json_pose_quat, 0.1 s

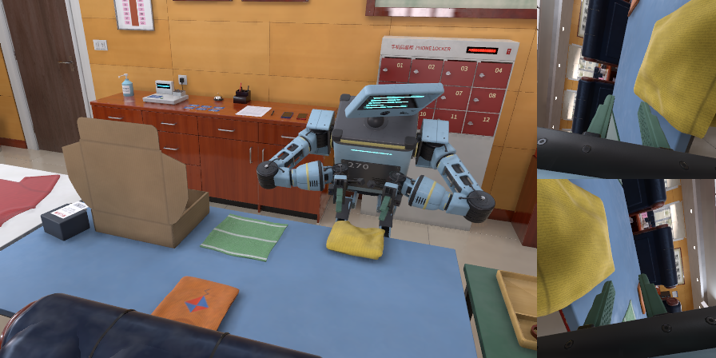R 507 -80 859, 97 14 -20, 20 0 98, 35. L 510 81 857, 97 -16 -19, -19 1 -98, 34. Base. Camera 1801 61 1536, -87 -28 -41, -32 95 1
{"right": {"position": [0.507, -0.080, 0.859], "rotation": [0.409, 0.514, 0.578, 0.485], "gripper": 0.035}, "left": {"position": [0.510, 0.081, 0.857], "rotation": [0.405, -0.506, 0.582, -0.491], "gripper": 0.034}, "base": [0.000, 0.000, 0.000]}

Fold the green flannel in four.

{"right": {"position": [0.530, -0.081, 0.869], "rotation": [0.365, 0.548, 0.607, 0.445]}, "left": {"position": [0.532, 0.081, 0.867], "rotation": [0.367, -0.544, 0.607, -0.448]}}
